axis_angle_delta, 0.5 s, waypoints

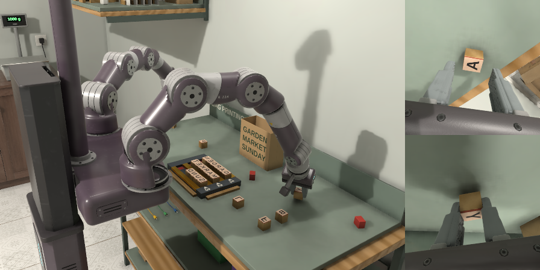R 589 -232 855, 43 25 -87, -50 86 0, 29. L 518 555 877, 14 9 -99, -55 84 0, 52. Base. Camera -261 -966 1526, 49 78 -40, 85 -53 2

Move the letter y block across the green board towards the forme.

right position: 0.0 -0.1 0.0; gripper: 0.0
left position: -0.1 -0.1 0.1
base: 0.0 0.0 0.0
